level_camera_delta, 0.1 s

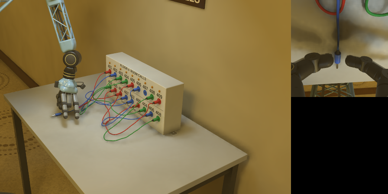R -408 859 1612, -21 96 -21, 53 -7 -85, 21, tips 0 -23 158, 30 124 157, 0 21 160, -30 125 157. Base. Camera 888, 1 43 90, 100 -3 0

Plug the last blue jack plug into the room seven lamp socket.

R499521499501501500501t500500500i500500500m500500500r500500500 B500500500
